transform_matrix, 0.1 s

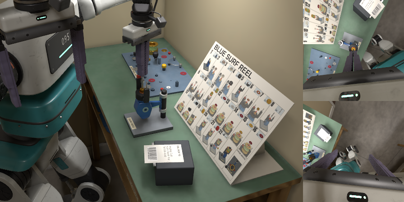R 243 -278 405, 0 0 -100, -63 -78 0, 128. L 335 144 223, 0 0 -100, -50 -87 0, 4. Base. Camera 552 -786 757, -16 81 -56, 98 20 1
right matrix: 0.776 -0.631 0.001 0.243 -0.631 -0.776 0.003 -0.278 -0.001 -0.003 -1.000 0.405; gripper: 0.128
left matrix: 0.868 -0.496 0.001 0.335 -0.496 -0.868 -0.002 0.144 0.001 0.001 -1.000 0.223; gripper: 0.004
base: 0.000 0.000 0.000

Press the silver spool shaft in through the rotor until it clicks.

right matrix: 0.776 -0.631 0.001 0.243 -0.631 -0.776 0.002 -0.278 0.000 -0.003 -1.000 0.405
left matrix: 0.868 -0.496 0.000 0.335 -0.496 -0.868 0.007 0.144 -0.003 -0.006 -1.000 0.218; gripper: 0.000
